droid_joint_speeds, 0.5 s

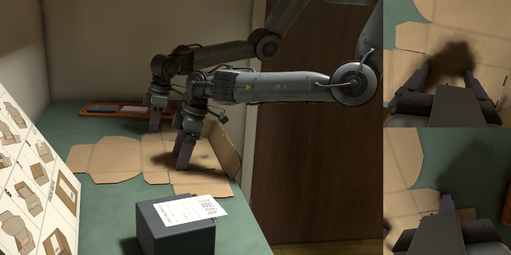R joints 23 5 -11 64 -28 -74 36, 580 -193 815, 18 0 -98, 0 -100 0, 0. L joints 17 4 -34 76 -16 -75 50, 517 51 818, 27 0 -96, 0 -100 0, 90. Torso joints 537. Base. Camera 624 1017 1242, -13 -93 -33, -99 13 2

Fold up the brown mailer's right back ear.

[-0.01, -0.04, -0.01, 0.08, 0.00, -0.08, 0.02, 1.00, 0.00, 0.00, 0.00, 0.01, 0.00, 0.00, 0.00, 0.04, 0.000, 0.000, 0.000, 0.000]
